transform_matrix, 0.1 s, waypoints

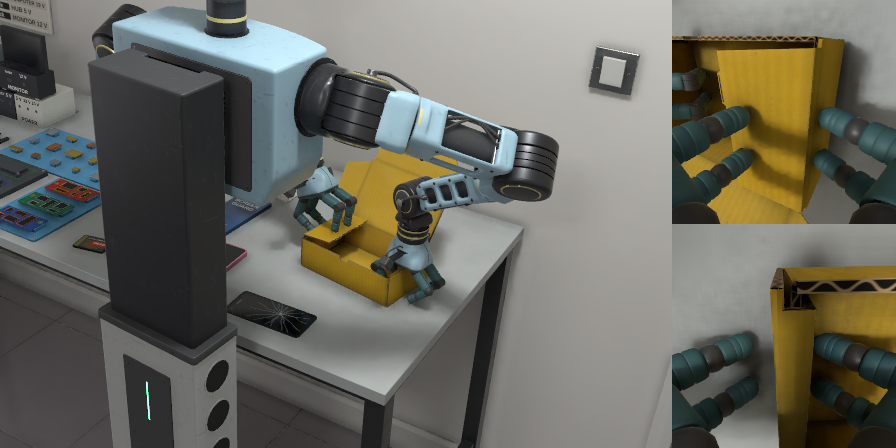R 335 -202 -3, 1 2 -100, 10 100 2, 38, tips 19 -27 111, 19 27 111, -19 27 111, -19 -27 111. L 354 -11 64, -7 -48 -88, 8 87 -48, 45, tips 19 31 116, 19 -31 116, -19 -32 116, -19 31 116. Base. Camera -972 -872 986, 73 47 -50, 56 -83 5
right matrix: -0.995 0.096 0.005 0.335 0.096 0.995 0.023 -0.202 -0.003 0.023 -1.000 -0.003; gripper: 0.038; thumb: 0.019 -0.027 0.111; index: 0.019 0.027 0.111; middle: -0.019 0.027 0.111; ring: -0.019 -0.027 0.111
left matrix: -0.994 0.082 -0.073 0.354 0.107 0.873 -0.476 -0.011 0.025 -0.481 -0.877 0.064; gripper: 0.045; thumb: 0.019 0.031 0.116; index: 0.019 -0.031 0.116; middle: -0.019 -0.032 0.116; ring: -0.019 0.031 0.116
base: 0.000 0.000 0.000

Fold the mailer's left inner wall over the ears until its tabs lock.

right matrix: -0.995 0.099 -0.001 0.335 0.099 0.995 -0.002 -0.203 0.001 -0.002 -1.000 -0.012; gripper: 0.047; index: 0.019 0.038 0.118; middle: -0.019 0.038 0.116; ring: -0.019 -0.027 0.112
left matrix: -0.975 0.084 -0.206 0.348 0.160 0.908 -0.387 -0.012 0.154 -0.410 -0.899 0.052; gripper: 0.029; thumb: 0.019 0.026 0.114; index: 0.019 -0.022 0.113; middle: -0.019 -0.022 0.114; ring: -0.019 0.022 0.114
